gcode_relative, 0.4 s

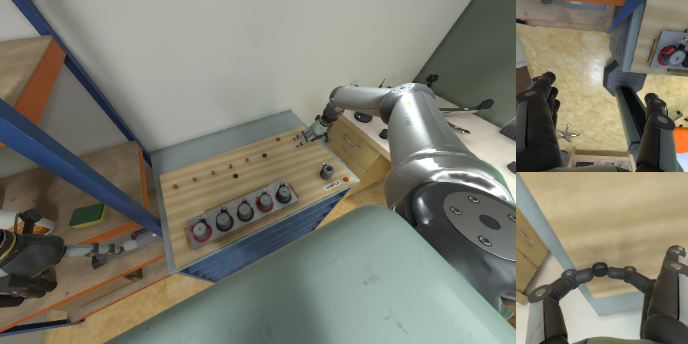R 616 -598 887, 24 4 -97, 12 99 7, 17, tips 0 -21 129, 23 94 136, 0 14 131, -23 94 136. L 348 312 1105, 0 0 -100, 0 -100 0, 126, tips 0 76 145, 23 -74 147, 0 -74 147, -23 -74 147. Base. Camera 122 -33 1550, 52 -25 -81, -43 -90 0

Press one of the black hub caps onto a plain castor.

T1 G91 G1 X-48.4 Y66.1 Z32.6 A-0.3 B-0.1 C11.7 S2.3
T1 M100 (index) 0.0 -1.1 0.8
T1 M100 (middle) 0.0 -1.0 -0.6
T1 M100 (ring) 0.0 -4.5 3.7
T2 G91 G1 X-0.3 Y0.1 Z0.1
